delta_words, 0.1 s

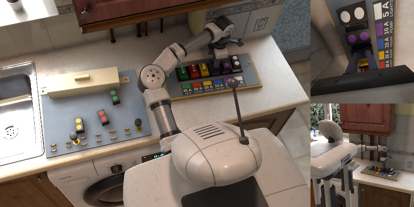R 250 1169 904, 1 100 1, 18 1 -98, 26. Base. Camera 1252, -1 86 51, 100 1 0

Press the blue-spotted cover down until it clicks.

R left 1 down 5 tipnear 1
